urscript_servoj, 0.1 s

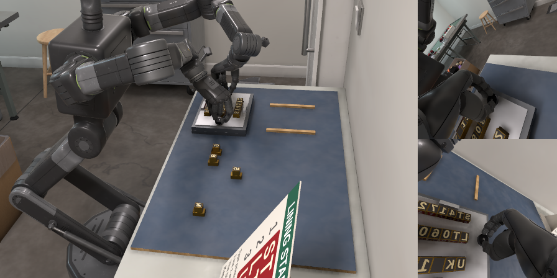R joints 122 25 -112 125 71 -87 122, 426 -88 940, 1 1 -100, 92 -39 0, 12, tips 11 36 122, 23 62 124, 6 64 124, -10 42 59, -22 42 52. L joints 110 13 -107 81 123 -113 -153, 428 98 940, 0 0 -100, 78 -62 0, 13, tips 17 -35 122, 23 -61 124, 6 -64 125, -10 -41 59, -22 -41 54. Torso joints 233. Base. Camera 632 -1305 1670, -16 82 -55, 99 17 -5
servoj([2.1262, 0.4448, -1.9462, 2.1794, 1.2458, -1.5235, 2.1306]) # right
rq_move(223) # right
set_thumb([0.011, 0.036, 0.122]) # right
set_index([0.023, 0.062, 0.124]) # right
set_middle([0.006, 0.064, 0.124]) # right
set_ring([-0.010, 0.042, 0.059]) # right
set_little([-0.022, 0.042, 0.052]) # right
servoj([1.9275, 0.2341, -1.8702, 1.4122, 2.1467, -1.9679, -2.6719]) # left
rq_move(222) # left
set_thumb([0.017, -0.035, 0.122]) # left
set_index([0.023, -0.061, 0.124]) # left
set_middle([0.006, -0.064, 0.125]) # left
set_ring([-0.010, -0.041, 0.059]) # left
set_little([-0.022, -0.041, 0.054]) # left
set_torso([0.233])
set_base([0.000, 0.000, 0.0000])

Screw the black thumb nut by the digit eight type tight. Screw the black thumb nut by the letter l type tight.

servoj([2.1228, 0.4403, -1.9491, 2.1729, 1.2503, -1.5249, 2.1287]) # right
rq_move(163) # right
set_thumb([0.016, 0.021, 0.124]) # right
set_index([0.024, 0.073, 0.125]) # right
set_middle([0.006, 0.071, 0.125]) # right
set_ring([-0.010, 0.041, 0.063]) # right
set_little([-0.021, 0.040, 0.059]) # right
servoj([1.9224, 0.2353, -1.8727, 1.4131, 2.1417, -1.9622, -2.6765]) # left
rq_move(164) # left
set_thumb([0.015, -0.021, 0.124]) # left
set_index([0.024, -0.073, 0.126]) # left
set_middle([0.006, -0.070, 0.125]) # left
set_ring([-0.010, -0.040, 0.066]) # left
set_little([-0.022, -0.040, 0.056]) # left
set_base([0.000, 0.000, -0.0002])
